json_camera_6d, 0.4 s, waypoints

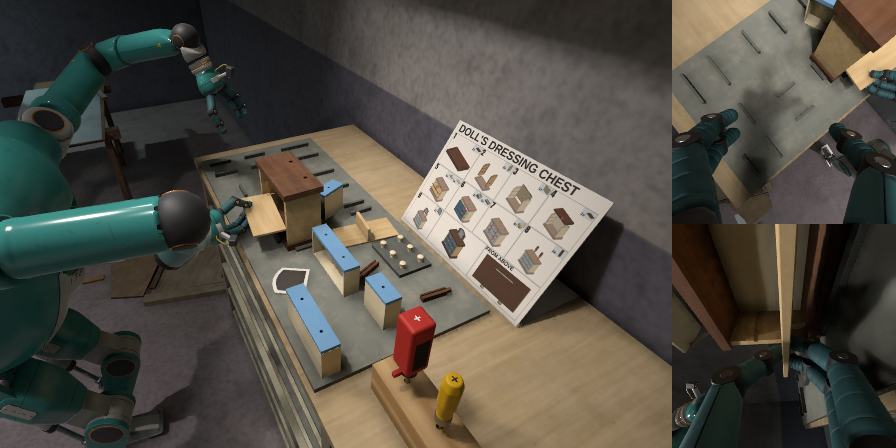R -229 -41 1082, 58 -46 68, -2 82 57, 0, tips 0 -8 145, 12 10 146, -12 10 146. L -295 -296 1192, 41 79 45, -26 57 -78, 101, tips 0 60 146, 12 -58 147, -12 -58 147. Base. Camera 689, 0 -80 -60
{"right": {"position": [-0.229, -0.041, 1.082], "rotation": [0.817, 0.338, -0.467, -0.015, 0.823, 0.569], "gripper": 0.000, "thumb": [0.000, -0.008, 0.145], "index": [0.012, 0.010, 0.146], "middle": [-0.012, 0.010, 0.146]}, "left": {"position": [-0.295, -0.296, 1.192], "rotation": [0.873, -0.204, -0.443, -0.260, 0.575, -0.776], "gripper": 0.101, "thumb": [0.000, 0.060, 0.146], "index": [0.012, -0.058, 0.147], "middle": [-0.012, -0.058, 0.147]}, "base": [0.000, 0.000, 0.000]}

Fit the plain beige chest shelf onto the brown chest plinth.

{"right": {"position": [-0.240, -0.037, 1.077], "rotation": [0.816, 0.338, -0.469, -0.015, 0.823, 0.568], "gripper": 0.000, "thumb": [0.000, 0.009, 0.136], "index": [0.012, -0.005, 0.139], "middle": [-0.012, -0.004, 0.140]}, "left": {"position": [-0.295, -0.296, 1.192], "rotation": [0.873, -0.204, -0.444, -0.260, 0.575, -0.776], "gripper": 0.101, "thumb": [0.000, 0.060, 0.146], "index": [0.012, -0.058, 0.147], "middle": [-0.012, -0.058, 0.147]}, "base": [0.000, 0.000, 0.000]}
